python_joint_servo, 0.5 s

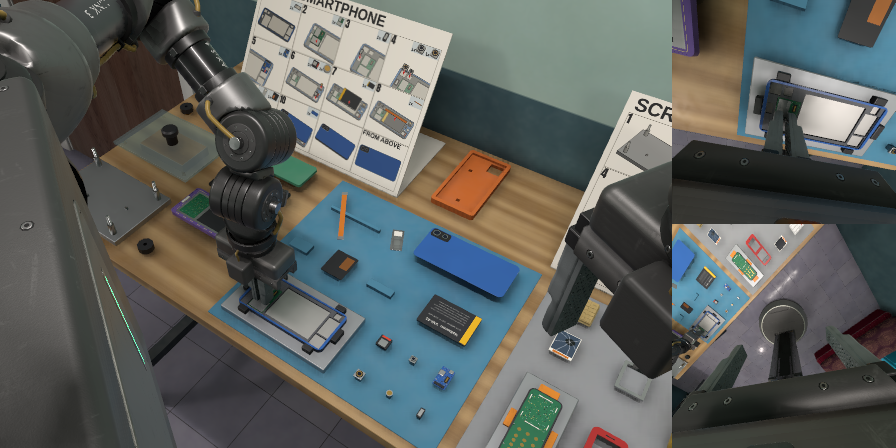R joints 129 17 -85 120 -84 40 -163, 374 -96 482, 0 0 -100, 0 -100 0, 110. L joints 75 64 -124 124 -51 -31 -8, 297 394 31, 1 1 -100, 50 -87 0, 5. Torso joints 830. Base. Camera 162 -170 787, 29 62 -73, 90 -43 -1
right.servo_j([2.253, 0.301, -1.481, 2.099, -1.461, 0.706, -2.843])
right.gripper.move(0.110)
left.servo_j([1.318, 1.110, -2.168, 2.167, -0.896, -0.536, -0.143])
left.gripper.move(0.005)
torso.move(0.830)
base.move(0.000, 0.000, 0.000)

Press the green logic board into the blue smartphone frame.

right.servo_j([2.256, 0.302, -1.480, 2.099, -1.462, 0.710, -2.844])
left.servo_j([1.332, 1.122, -2.165, 2.188, -0.912, -0.528, -0.133])
left.gripper.move(0.040)
torso.move(0.829)
base.move(0.000, 0.000, -0.001)
